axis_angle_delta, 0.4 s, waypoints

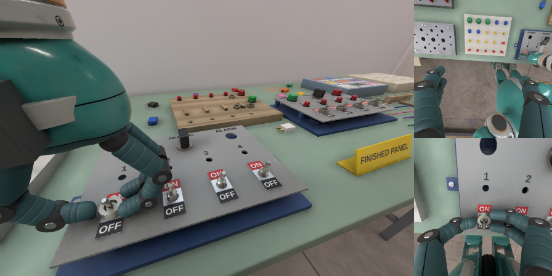R 306 40 38, 0 0 -100, 9 -100 0, 19, tips 0 -19 129, 12 18 131, -12 17 130. L 306 315 391, 0 0 -100, 0 -100 0, 126, tips 0 75 145, 12 -74 147, -12 -74 147. Base. Head -18 33. Camera 193 -27 183, 80 -26 -55, -30 -95 0

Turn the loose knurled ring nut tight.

right position: 0.0 0.0 0.0; rotation: 0.06 0.02 -1.00 0.2; gripper: 0.9; thumb: 0.0 0.5 -0.1; index: 0.0 -0.6 -0.2; middle: 0.0 -0.6 -0.1
left position: 0.0 0.0 0.0
head: 0.0 -0.1
